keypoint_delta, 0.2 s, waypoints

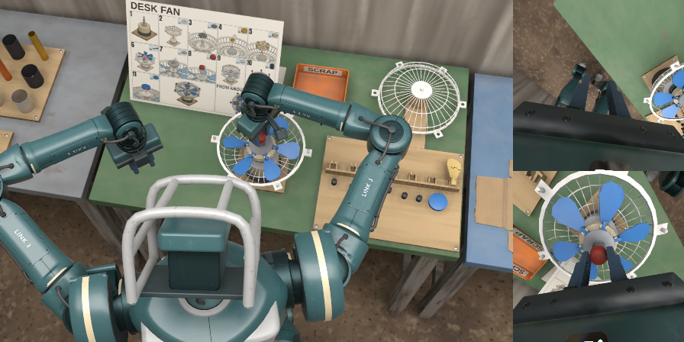R -42 1406 767, -1 100 1, -65 0 -76, 27. L -314 1346 663, -1 100 1, 88 0 47, 29. Base. Camera 1574, -3 90 43, 100 4 0

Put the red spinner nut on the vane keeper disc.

R501504500483500479517500519 L500500500
